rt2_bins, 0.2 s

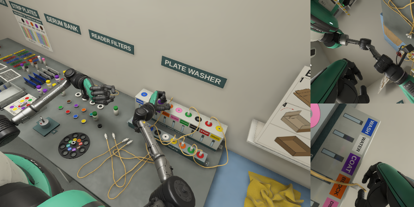R 665 -84 149, 75 -61 -27, 63 78 1, 7, tips 17 31 106, 18 63 108, 6 43 73, -10 41 65, -22 39 60. L 463 68 278, 54 -84 10, 84 54 0, 6, tips 17 -32 106, 18 -62 108, 6 -44 74, -10 -40 66, -21 -39 59. Base. Camera 77 -306 754, 63 32 -70, 51 -86 7

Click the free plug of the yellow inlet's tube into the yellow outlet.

0 97 134 131 137 139 128 239 128 128 128 128 128 128 128 128 128 128 127 129 128 128 128 128 128 128 128 128 128 239 128 128 128 128 128 128 128 128 128 128 128 128 128 128 128 128 128 128
